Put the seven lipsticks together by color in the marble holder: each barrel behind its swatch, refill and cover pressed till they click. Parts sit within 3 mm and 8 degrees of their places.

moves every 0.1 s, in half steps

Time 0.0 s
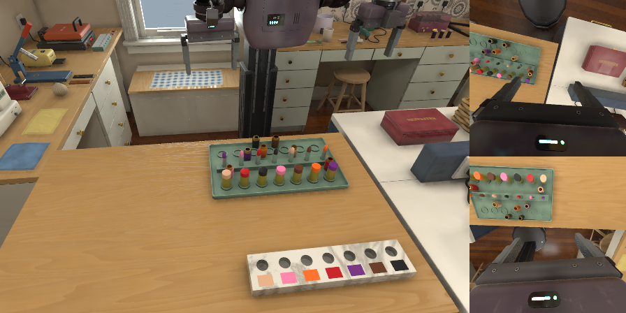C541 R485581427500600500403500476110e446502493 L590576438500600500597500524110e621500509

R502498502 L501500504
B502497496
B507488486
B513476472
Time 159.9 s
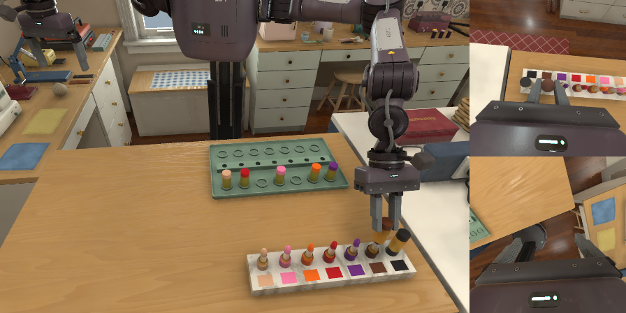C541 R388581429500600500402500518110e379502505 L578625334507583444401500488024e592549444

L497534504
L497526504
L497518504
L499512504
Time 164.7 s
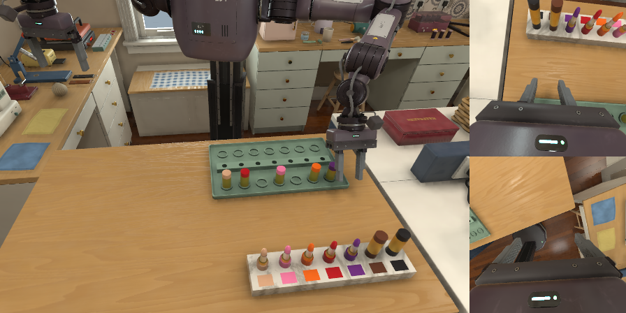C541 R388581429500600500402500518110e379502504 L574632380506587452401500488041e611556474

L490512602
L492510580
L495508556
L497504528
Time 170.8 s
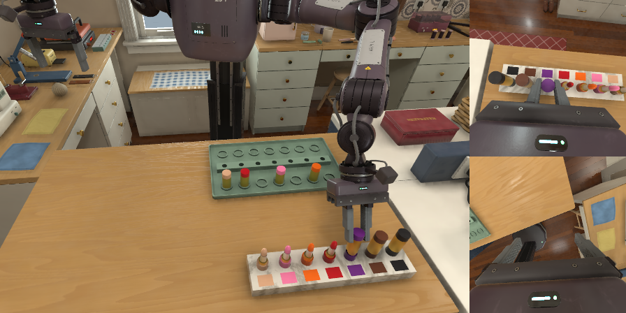C541 R388581429500600500402500518110e379502505 L565632333507582444401500488024e587552439

L504504503e490498490
L504504501
L498504498
L494504497
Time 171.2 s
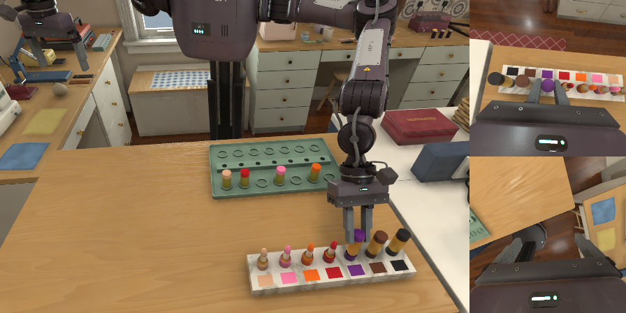C541 R388581429500600500402500518110e379502505 L565632332507582444401500488024e586551438

L498504498
L505498497502500500500
L504498499508500502500
L500502500514500503500
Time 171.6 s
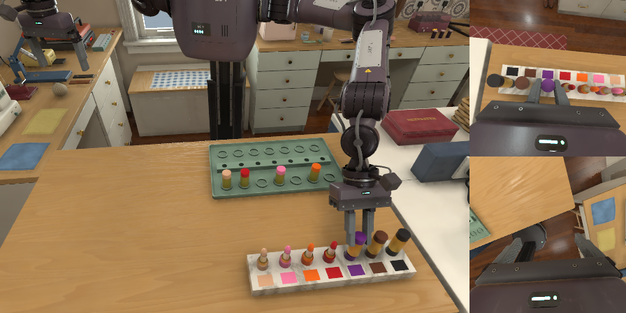C541 R388581429500600500402500518110e379502505 L566633331506585448401500488024e584551437

hold
hold
L499498504500500500500
hold
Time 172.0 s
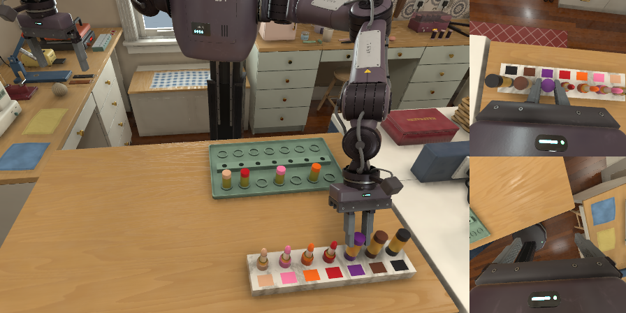C541 R388581429500600500402500518110e379502505 L565633331506587451401500488024e582551435

hold
L500510502502500500500
L500522502504500501500
L497532504
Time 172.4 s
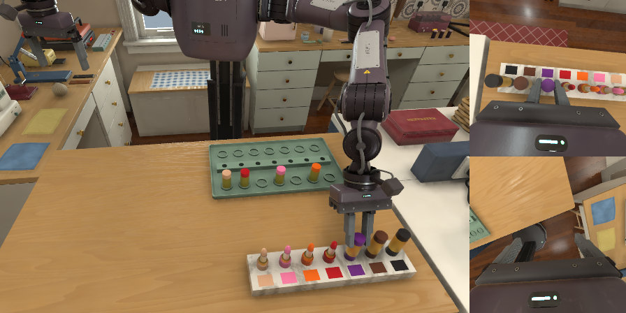C541 R388581429500600500402500518110e379501505 L565634331506587451401500488024e581552434

L500540502
L500540502
L502540502506502501500
hold
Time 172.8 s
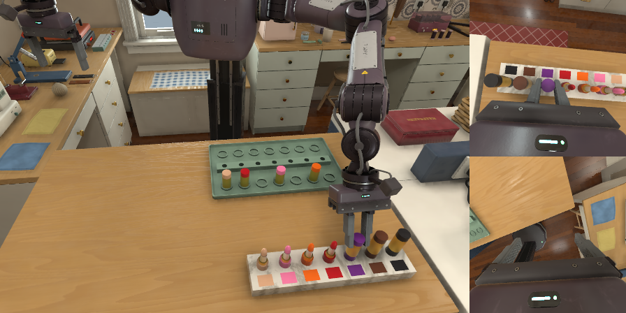C541 R387581430500600500402501518110e379501504 L565634331506587451401500488024e580552434

hold
L501520504
L501504504504502501514
L501500504
